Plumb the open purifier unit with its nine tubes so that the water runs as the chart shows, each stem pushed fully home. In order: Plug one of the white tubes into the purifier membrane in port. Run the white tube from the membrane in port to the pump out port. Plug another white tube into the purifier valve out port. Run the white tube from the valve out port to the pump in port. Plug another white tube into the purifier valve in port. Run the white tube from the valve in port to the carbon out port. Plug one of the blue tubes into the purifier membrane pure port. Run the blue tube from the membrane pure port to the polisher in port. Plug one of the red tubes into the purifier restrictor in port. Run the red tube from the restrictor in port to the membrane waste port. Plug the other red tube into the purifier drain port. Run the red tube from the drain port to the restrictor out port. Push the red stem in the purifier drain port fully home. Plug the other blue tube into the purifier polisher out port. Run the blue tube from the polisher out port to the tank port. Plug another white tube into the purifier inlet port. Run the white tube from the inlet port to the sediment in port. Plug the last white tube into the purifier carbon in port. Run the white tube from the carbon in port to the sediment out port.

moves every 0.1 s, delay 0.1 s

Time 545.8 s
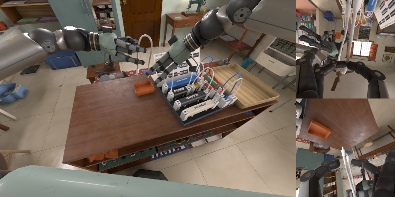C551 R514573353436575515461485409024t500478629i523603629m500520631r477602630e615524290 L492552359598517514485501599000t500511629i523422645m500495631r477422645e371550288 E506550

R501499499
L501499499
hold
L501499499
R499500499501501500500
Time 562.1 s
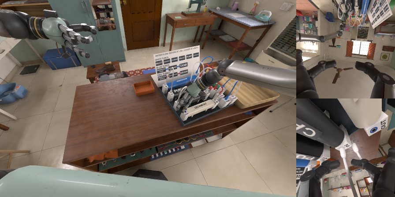C551 R552636360436577499483484403024t500479629i523602630m500520631r477602629e620551292 L452540355597517515485501599043t500531629i523398629m500471631r477397629e361548267 E506550

R521490495500503500500
R522489493500505500500
R518489490501508499500
R513490487501511499500
R506493484501513499500
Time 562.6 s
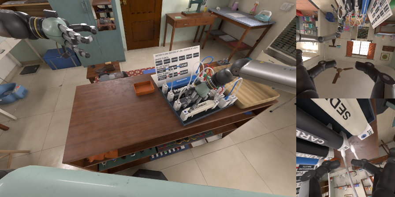C551 R561630357437577507471485406024t500479629i523602629m500520631r477602629e629548281 L452540355597517515485501599043t500531629i523398629m500471631r477397629e361548267 E506550

R500496483502514499500
R497498482502516498500
R495498482502517498500
R494499482502516498500
R493499482503516499500
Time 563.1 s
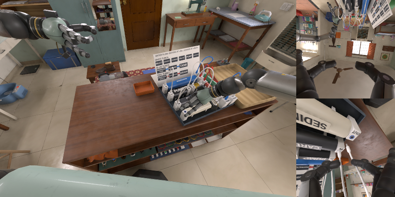C551 R559629347446579530441490420024t500479629i523603629m500520631r477602629e638551267 L452540356597517515485501599043t500531629i523398629m500471631r477397629e361548268 E506550

R493499482503516499500
R494499483502515498500
R497499489501509499500
R499499496
R500499500500500500500
